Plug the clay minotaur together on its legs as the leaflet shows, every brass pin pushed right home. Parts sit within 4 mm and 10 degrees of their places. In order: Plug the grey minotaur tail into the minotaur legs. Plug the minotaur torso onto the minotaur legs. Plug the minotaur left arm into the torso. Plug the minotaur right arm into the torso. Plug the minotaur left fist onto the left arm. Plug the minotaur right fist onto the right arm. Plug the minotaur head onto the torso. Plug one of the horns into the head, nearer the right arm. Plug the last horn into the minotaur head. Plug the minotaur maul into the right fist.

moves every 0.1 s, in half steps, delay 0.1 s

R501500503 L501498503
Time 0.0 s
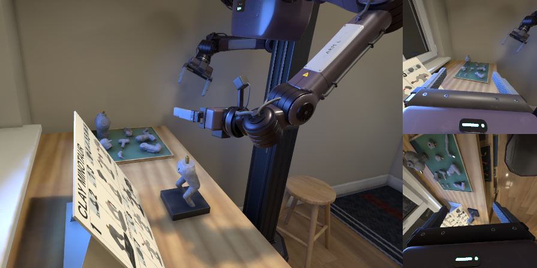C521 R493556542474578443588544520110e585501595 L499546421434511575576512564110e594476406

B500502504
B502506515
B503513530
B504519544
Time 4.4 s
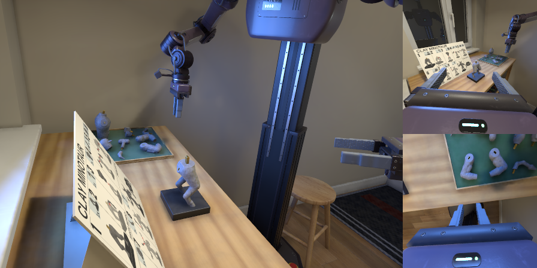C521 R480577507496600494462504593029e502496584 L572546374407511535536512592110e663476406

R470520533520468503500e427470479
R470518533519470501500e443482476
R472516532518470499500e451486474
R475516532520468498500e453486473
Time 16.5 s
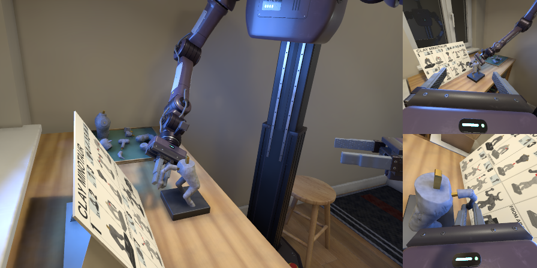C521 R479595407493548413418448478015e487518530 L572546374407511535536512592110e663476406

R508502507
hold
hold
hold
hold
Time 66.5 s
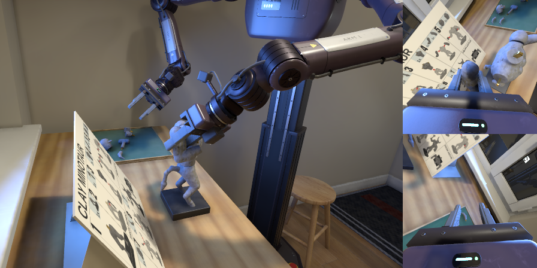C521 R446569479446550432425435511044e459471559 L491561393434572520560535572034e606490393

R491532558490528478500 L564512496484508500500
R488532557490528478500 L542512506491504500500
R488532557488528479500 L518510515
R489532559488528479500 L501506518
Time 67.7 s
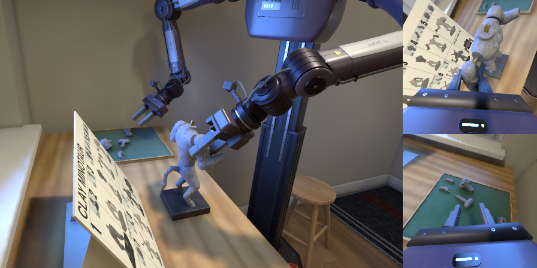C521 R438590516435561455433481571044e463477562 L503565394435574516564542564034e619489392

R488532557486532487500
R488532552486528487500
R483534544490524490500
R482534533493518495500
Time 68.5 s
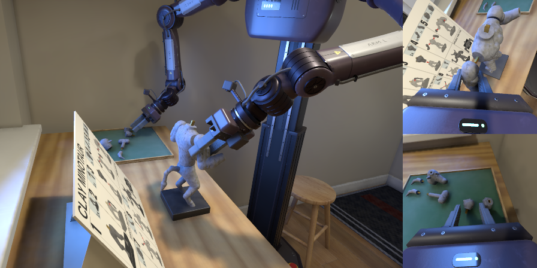C521 R430604532431564468458500591044e466485560 L503565394435574516564542564034e619489392

hold
hold
hold
L503502505500498500500
L502504508497496499500
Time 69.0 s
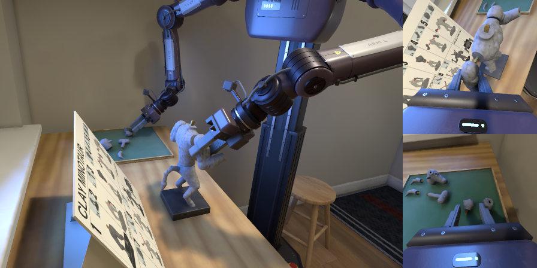C521 R430605532431565468458500591044e466485560 L503565394435574516564542564034e619489392

L501504511497496499500
L500504512500498500500
L499502510
L501500506
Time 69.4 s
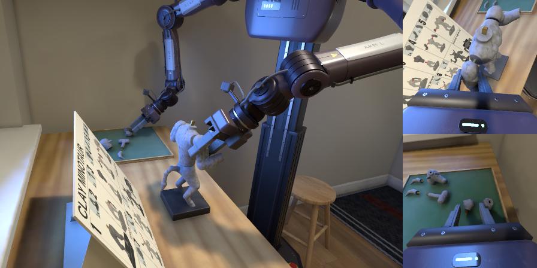C521 R430605532431565468458500591044e466485560 L502566396435574514562543565034e619490393

L502500503
hold
hold
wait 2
L501500506
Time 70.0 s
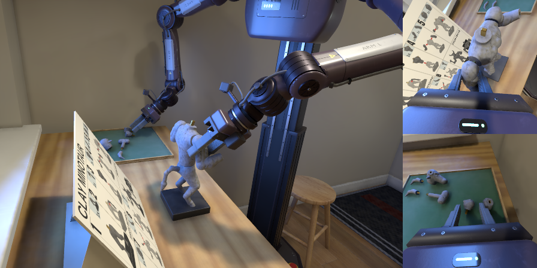C521 R430605532431565468458500591044e466485560 L502566397435574514563543565034e619490393

L498502513501498502500
L498502513
L499500510
hold
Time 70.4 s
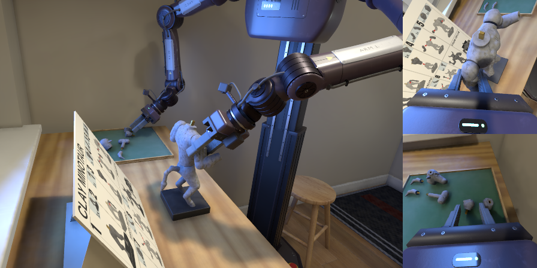C521 R430605532431565468458500591044e466485560 L501567399434574514562543566034e618491394

L502500503
hold
hold
hold
R504480503
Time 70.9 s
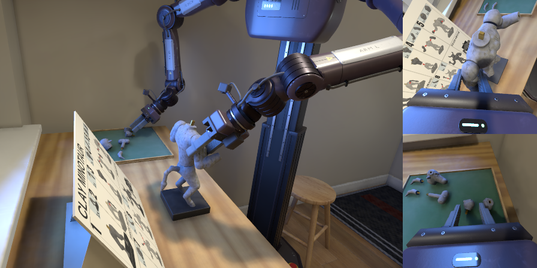C521 R430605532431565468458500591044e466485560 L501567399434574514562543566034e618491394

R506460499500498500494
R515446485502494499500
R525442468503488496460
R534446447504478495460
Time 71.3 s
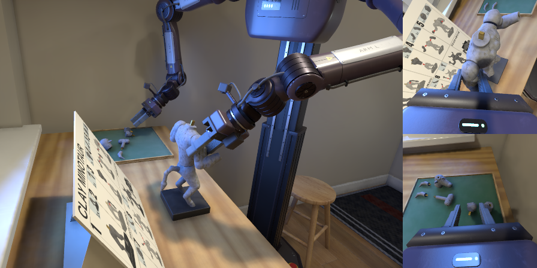C521 R431597531432565467456499590044e464478563 L501567399434574514562543566034e618491394

R543454428506468494460
R549462420505464493472
R549464420503464494500
R548464418504466495500
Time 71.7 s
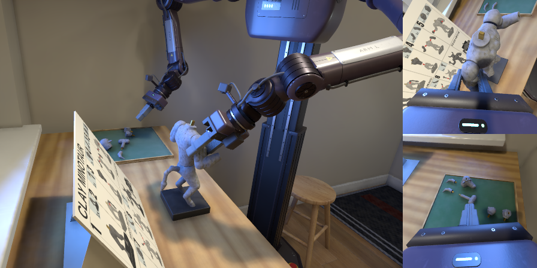C521 R441586514445570454435499576000e463468567 L501567399434574514562543566034e618491394

R550466417504466495500
R548466418503464496500
R549464420500464496500
R549464420500464496500
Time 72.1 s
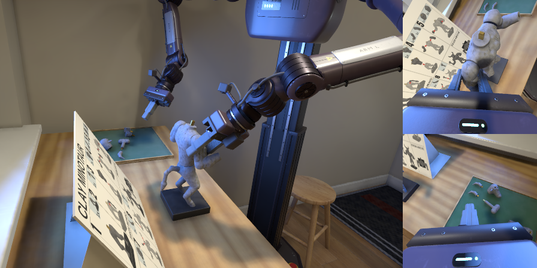C521 R451579497459573445419499559000e463462569 L501567399434574514562543566034e618491394

R551464419499464498500
R549464420497464499500
R549464420496464497500
R549464420496464497500
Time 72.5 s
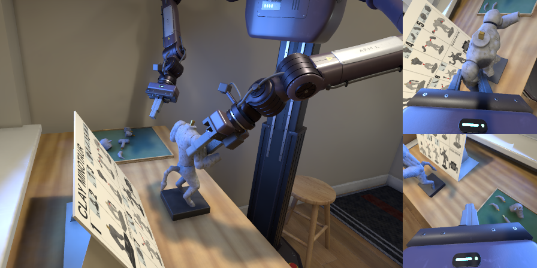C521 R463571477480573435405501531000e463461569 L501567399434574514562543566034e618491394

R552464421496466500500
R550464422494466501500e484514470
R550462422493464499500
R549462420491464500500
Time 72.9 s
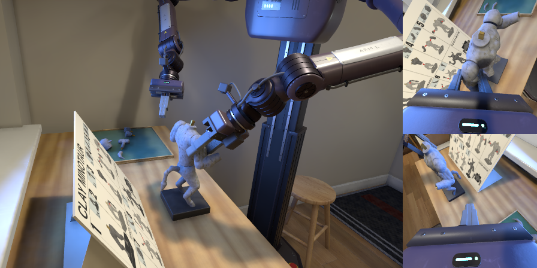C521 R474563458498570429400501504000e461463564 L501567399434574514562543566034e618491394

R551468423491468500500
R548474425491472500500
R541482434491478500500
R532494446496488500500
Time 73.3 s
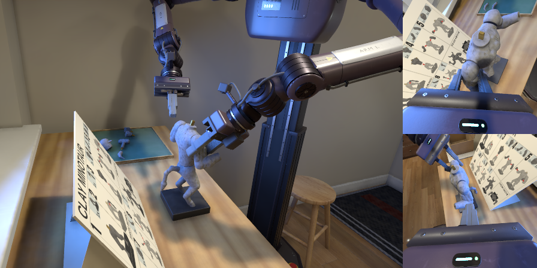C521 R484557441515565426402501480000e457468555 L501567399434574514562543566034e618491394

R523506462
R516508475e492514465
R509506483
R507504487
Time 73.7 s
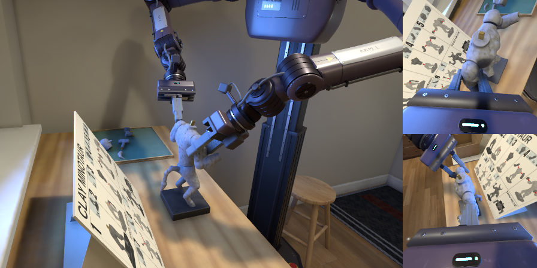C521 R488558433518564426403500477000e455473547 L501567399434574514562543566034e618491394

R507504492
R507502496
hold
hold
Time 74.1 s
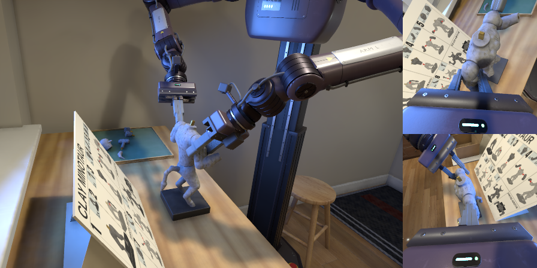C521 R489558431518564426403500477000e455474544 L501567399434574514562543566034e618491394

hold
hold
R499488514 L502500503500500500513
R494478531498498501500
R487476546498496508500
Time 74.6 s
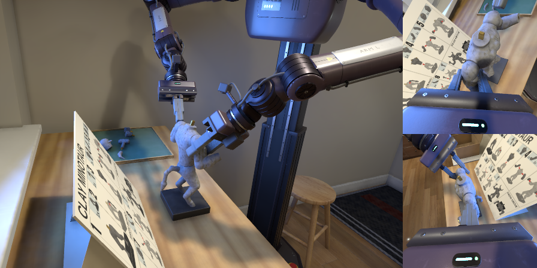C521 R489557433518564426403500477000e455473545 L501567399434574514562542566034e618491394

R480486559500496516530
R476500559500492525500
R475514555501488531540
R474520551501488534540 L501498497
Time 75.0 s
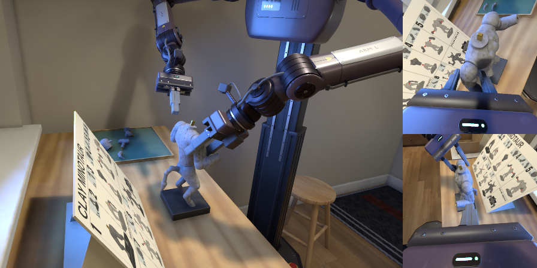C521 R484555445512566426405486472000e457467556 L501567400434574514562543566047e618492394

R474522549503488535540
R474524549503488535539
R474524549503488535500
R475526550505488534500
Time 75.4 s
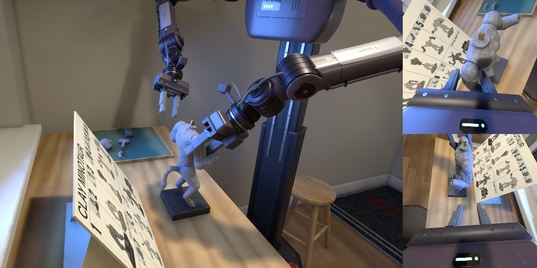C521 R477561456501570428415462463041e459464562 L500567399434574514562542566047e618492394

R475526550507488533500 L505496502
R474526549507488533500 L513488499
R474526549509488532500 L520478496
R474524549509486534500 L532464496503498501500
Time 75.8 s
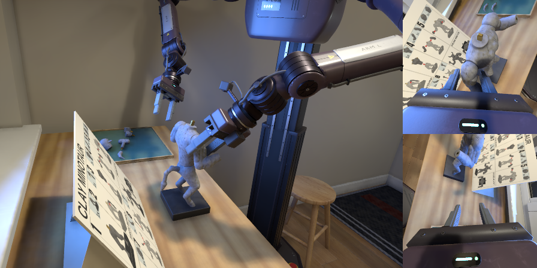C521 R471567467489572431431445453044e461463565 L502566399434574514562543566047e619491393

R475524550509486534500 L542454497507494501505
R475524550510488531500 L540452498515488503500
R475524550510488531500 L536456503523482504512
R475524550513486532500 L532460505527480503500
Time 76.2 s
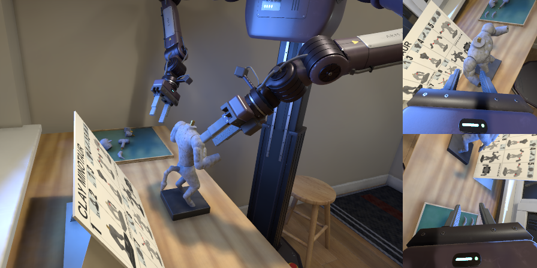C521 R465572478478573436452434442044e462462567 L510556399432572515556537574047e629487392

R474524549513486532500 L531460506527480503500
R474526549515486531500 L531460506526482502500
R474524549515486531500 L531460506526482502500
R474524549516488530500 L531460506527482503500
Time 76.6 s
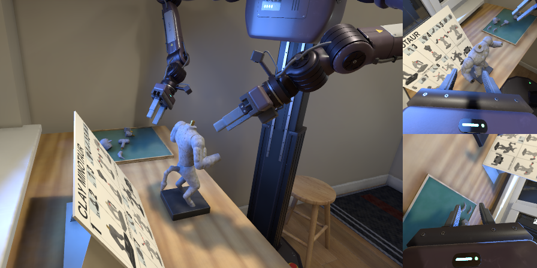C521 R459578489467573440476433430044e463463568 L516547400429567519543521588059e638484394

R475524550518488529500 L529462507526484502500
R475524550518486529500 L526468506523486501500
R475524550518486529500e495516487 L520474503517490502500
R475524550517488527500 L514482504512494500500
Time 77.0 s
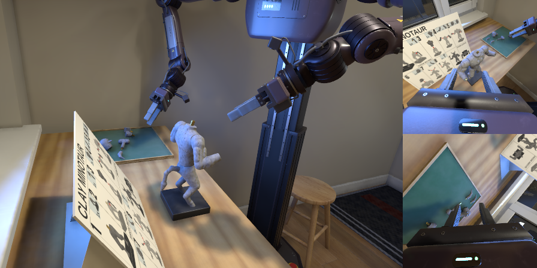C521 R452584500457573447498440420044e463466567 L522540401425563522532505595059e647480396

R473522550519488526500 L508488502507496501500
R474524551522488527500 L505494502
R475524550522488527500
R477524549523488526500 L503500501500500500500
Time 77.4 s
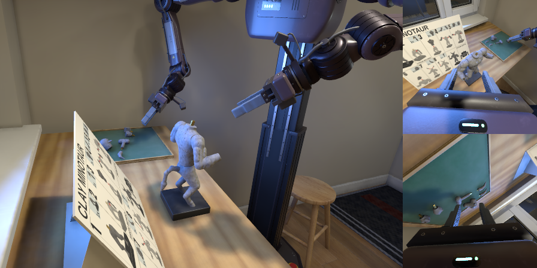C521 R446589511447571453517455413044e462470564 L523537401425562523529500596059e649478397

R475522550523488526500 L503500501
R475522550523488524500
R475524550524488523500
R473524550526488522500
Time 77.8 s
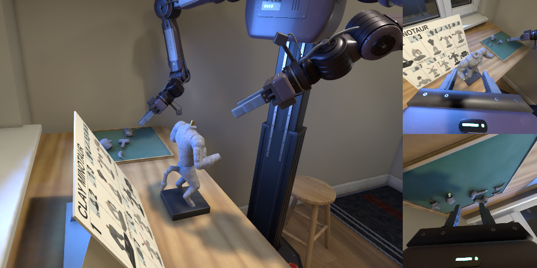C521 R441594521439568459531473409044e462476562 L524538401425562523529500596059e649478397

R472524545525490520500
R472528536521492518500
R470528528514494513500
R475522512507498505500
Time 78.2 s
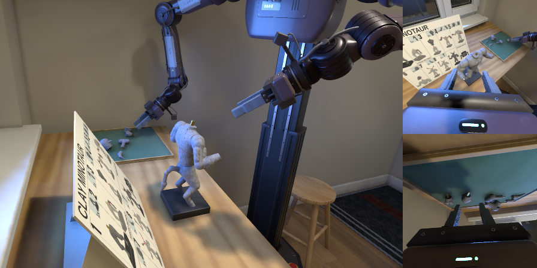C521 R433601532432565466542498409044e464482559 L524538401425562523529500596059e649478397

R484516500
R494506497
hold
R503498501
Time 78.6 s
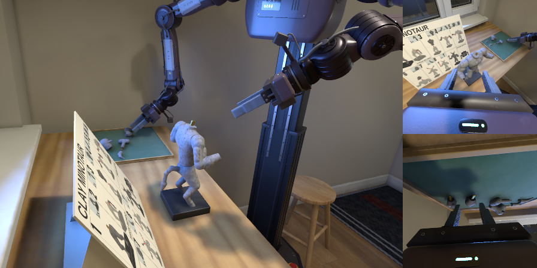C521 R430605532431565467542500409044e464485558 L523538401425562523529500596059e649478397

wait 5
L503500501
hold
hold
hold
R493508495499500503500
